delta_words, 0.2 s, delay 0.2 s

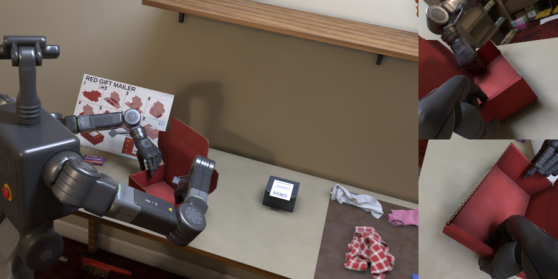R 43 1094 1425, 19 96 -22, -61 29 74, 8, tips 15 30 124, 17 62 123, 6 46 66, -10 45 58, -21 41 52. L -114 1062 1607, 14 98 -13, -64 19 75, 13, tips 15 -27 124, 15 -67 125, 7 -43 74, -10 -40 66, -21 -39 59. Base. Camera 1114, 6 48 87, 99 -12 0

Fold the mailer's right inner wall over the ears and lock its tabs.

R right 1 up 6 away 1 tipaway 0 close 8t501514496i501491497m500498505r500496504l500499505 L left 4 down 16 away 1 tipleft 1 close 1t500500500i500500500m500500506r500500500l500500500 B500500500
